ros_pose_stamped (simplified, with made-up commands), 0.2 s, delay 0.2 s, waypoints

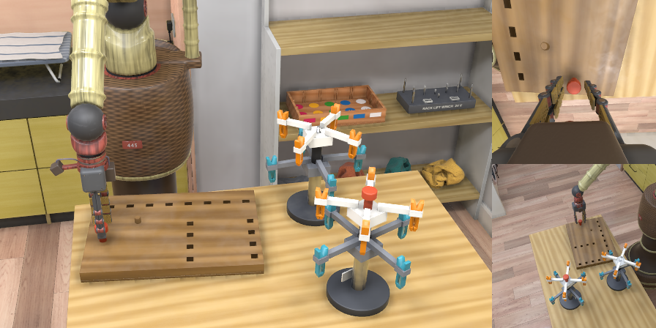R 688 -25 82, 0 0 -100, 99 10 0, 47. Camera 1973 252 1059, -84 5 -54, 6 100 0
pose: {position: {x: 0.6881, y: -0.0246, z: 0.0818}, orientation: {x: 0.669, y: 0.743, z: -0.002, w: 0.000}}
gripper: {position: 0.0465}

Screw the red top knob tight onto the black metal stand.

pose: {position: {x: 0.6874, y: -0.0260, z: 0.0751}, orientation: {x: 0.667, y: 0.745, z: -0.001, w: 0.002}}
gripper: {position: 0.0195}
